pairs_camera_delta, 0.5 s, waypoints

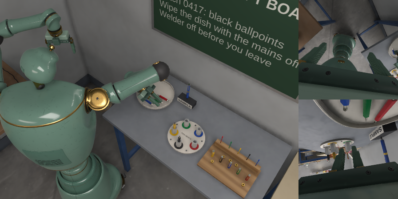R 55 19 1543, 73 66 17, 50 -69 52, 20. L -468 -263 1439, 3 61 79, 100 -2 -2, 110. Base. Camera 2166, -3 -61 -79

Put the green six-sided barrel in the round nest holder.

R: position x=-27 y=-41 z=+70 rotation rx=+4.9 ry=-12.2 rz=+0.5 | L: position x=+0 y=+1 z=+0 | base forward=+0 left=+0 turn_left=+0.1
